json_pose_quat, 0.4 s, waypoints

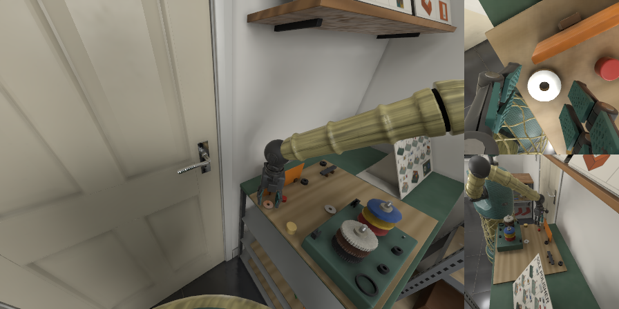R 566 151 54, 1 0 -100, 34 -94 0, 57. Camera 125 47 562, 70 45 -56, 54 -84 0
{"arm": {"position": [0.566, 0.151, 0.054], "rotation": [0.001, -0.985, -0.173, -0.005], "gripper": 0.057}}

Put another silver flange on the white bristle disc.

{"arm": {"position": [0.569, 0.149, 0.032]}}
